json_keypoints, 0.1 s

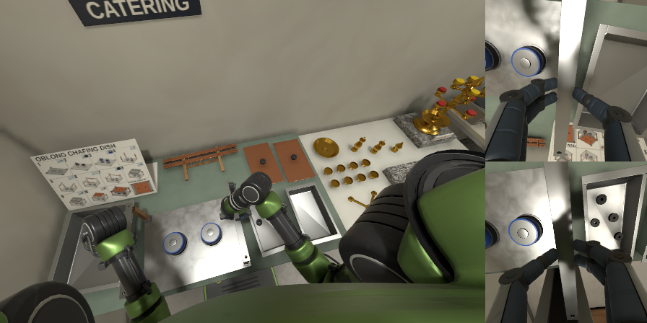R 308 -47 209, 1 -3 -100, -1 -100 3, 18, tips 0 -18 145, 12 17 146, -12 17 145. L 307 353 208, 1 -3 -100, 1 100 -3, 18, tips 0 16 144, 12 -18 146, -12 -18 146. Base. Camera 99 -17 930, 51 -13 -85, -25 -97 0
{"right": {"points": [307.0, -43.0, 328.7, 308.1, -28.1, 208.1, 307.8, -66.0, 209.4], "thumb": [0.0, -18.4, 144.7], "index": [11.5, 16.6, 145.5], "middle": [-11.5, 16.6, 144.9]}, "left": {"points": [306.6, 357.2, 327.5, 307.4, 372.3, 207.0, 307.2, 334.6, 208.1], "thumb": [0.0, 16.5, 144.4], "index": [11.5, -18.4, 146.2], "middle": [-11.5, -18.2, 146.2]}, "base": [0.0, 0.0, 0.000]}

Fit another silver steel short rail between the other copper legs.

{"right": {"points": [306.2, -43.9, 320.4, 307.4, -36.5, 200.1, 307.3, -59.4, 200.9], "thumb": [0.0, 3.4, 135.3], "index": [11.5, -3.3, 136.6], "middle": [-11.5, -2.4, 136.8]}, "left": {"points": [306.4, 357.2, 320.3, 307.4, 365.6, 200.0, 307.2, 342.5, 200.7], "thumb": [0.0, -5.7, 134.3], "index": [11.5, 1.4, 138.2], "middle": [-11.5, 3.5, 136.4]}, "base": [0.0, -0.1, 0.000]}
